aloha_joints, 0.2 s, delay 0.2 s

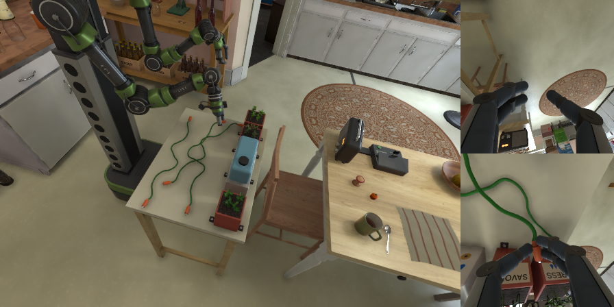R joints -24 18 100 -32 -105 -92, 574 -39 126, 16 24 -96, -34 92 17, 7, tips 0 -15 143, 12 6 146, -12 12 146. L joints 15 -3 134 -40 -87 -122, 462 410 203, 35 18 -92, 12 96 23, 29, tips 0 23 145, 12 -23 146, -12 -23 146. Torso joints 654. Base. Camera 742 -834 877, -7 63 -77, 96 25 12
[0.269, -0.053, 2.331, -0.690, -1.521, -2.128, 0.23, 0.000, 0.023, 0.145, 0.012, -0.023, 0.146, -0.012, -0.023, 0.146, -0.421, 0.308, 1.737, -0.560, -1.826, -1.602, 0.05, 0.000, -0.015, 0.143, 0.012, 0.006, 0.146, -0.012, 0.012, 0.146, 0.654, 0.000, 0.000, 0.000]

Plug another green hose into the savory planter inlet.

[0.268, -0.054, 2.332, -0.690, -1.521, -2.128, 0.23, 0.000, 0.024, 0.145, 0.012, -0.023, 0.146, -0.012, -0.023, 0.146, -0.304, 0.423, 1.491, -0.400, -1.927, -1.387, 0.00, 0.000, 0.006, 0.133, 0.012, -0.013, 0.136, -0.012, -0.006, 0.137, 0.654, 0.000, 0.000, 0.000]
